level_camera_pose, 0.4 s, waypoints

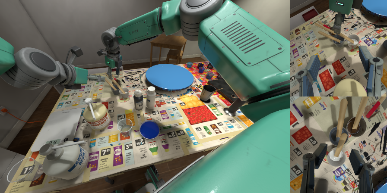R -191 327 523, -22 97 14, 55 0 84, 45. L -229 247 372, 14 62 77, 98 0 -18, 74. Base. Head -29 44. Camera 484, 0 70 72, 100 0 0
R452582381478597514555500584045 L443562343514562577598500482074 B500500500 E500500

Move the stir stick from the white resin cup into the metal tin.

R451592384478596514554500584036 L443562343515562577598500482074 B500499500
